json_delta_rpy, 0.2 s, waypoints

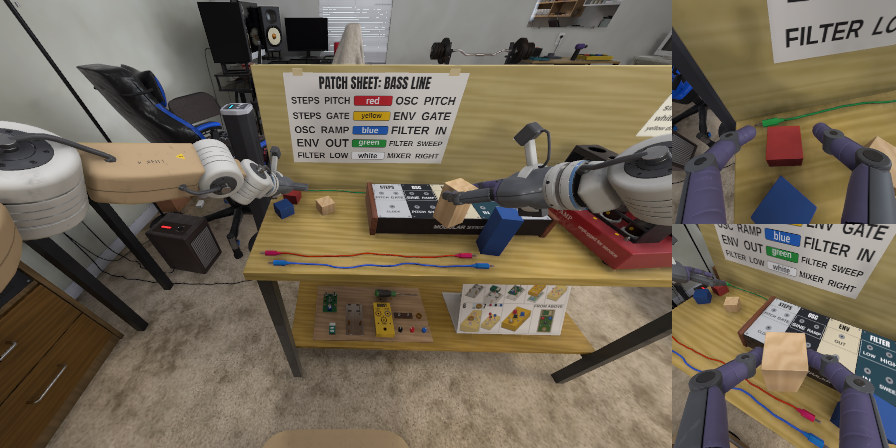R 492 -237 175, 76 35 -56, 42 -91 0, 37, tips 0 -27 146, 0 27 146. L 708 131 55, 82 -18 -54, -21 -98 0, 60, tips 0 39 146, 0 -38 147. Base. Head 0 41. Camera 122 -1 423, 75 0 -66, 0 -100 0

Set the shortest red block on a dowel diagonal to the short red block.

{"right": {"position": {"x": -0.1, "y": -0.5, "z": 0.1}, "grip": 0.18, "thumb": {"thumb_x": 0.0, "thumb_y": 7.8, "thumb_z": -2.3}, "index": {"index_x": 0.0, "index_y": -12.0, "index_z": -3.4}}, "left": {"position": {"x": -0.9, "y": -0.2, "z": -4.7}, "thumb": {"thumb_x": 0.0, "thumb_y": 0.6, "thumb_z": 0.0}, "index": {"index_x": 0.0, "index_y": 0.1, "index_z": -0.6}}}
